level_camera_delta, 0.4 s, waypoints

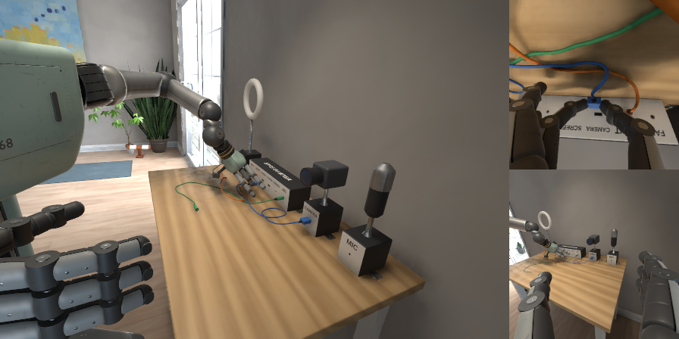R -144 153 194, 64 7 77, 77 -4 -63, 126, tips 0 -75 145, 23 74 147, 0 74 147, -23 74 147. L 7 382 874, 58 79 20, -34 1 94, 15, tips 0 17 144, 23 -77 145, 0 -16 146, -23 -88 141. Base. Camera 426, 2 35 93, 100 -6 0

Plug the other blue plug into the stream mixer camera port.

R500500500500500500500 L506496508499501496485t500481492i500500500m500527487r500499500
